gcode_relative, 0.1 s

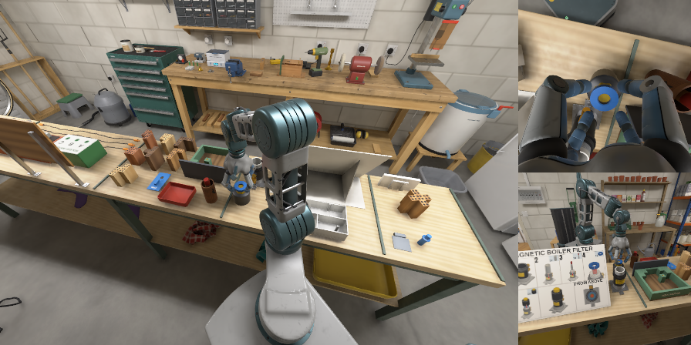R 502 -123 106, 0 0 -100, 99 13 0, 66, tips 0 -43 157, 43 0 158, 0 43 158, -42 0 157. Base. Camera 8 117 713, 58 -40 -71, -56 -83 0

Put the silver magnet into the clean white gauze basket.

G91 G1 X1.4 Y3.0 Z21.5 A0.0 B0.0 C0.0 S66.5
